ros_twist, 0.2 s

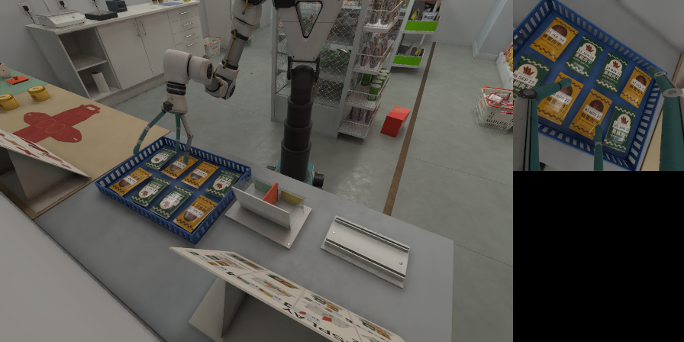R 517 -388 108, 43 -11 -89, -25 -97 0, 154, tips 0 -67 201, 95 55 194, -64 37 202. Base. Camera 1068 83 617, -71 -21 -68, -26 97 -3

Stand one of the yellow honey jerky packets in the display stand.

twist: {linear: {x: 0.044, y: -0.068, z: -0.024}, angular: {x: -0.44, y: 0.21, z: 0.88}}
gripper: {position: 0.148}
thumb: {thumb_x: 0.000, thumb_y: 0.016, thumb_z: -0.004}
index: {index_x: 0.000, index_y: 0.000, index_z: 0.000}
middle: {middle_x: 0.018, middle_y: -0.014, middle_z: 0.001}
cmd_vel: {linear: {x: 0.000, y: 0.000}, angular: {z: 0.00}}
